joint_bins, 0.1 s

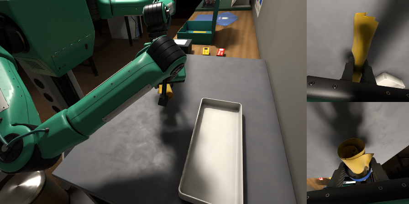R joints 63 28 -54 90 -82 93 122, 588 -51 88, -26 56 -79, -91 -43 0, 54. L joints 84 31 -83 111 80 -79 15, 549 29 83, 17 -26 -95, 90 43 4, 18. Torso joints 572. Camera 767 -495 417, -36 67 -65, 92 39 -10

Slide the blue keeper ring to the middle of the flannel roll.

128 126 127 130 127 126 132 104 128 128 128 128 128 128 128 23 128
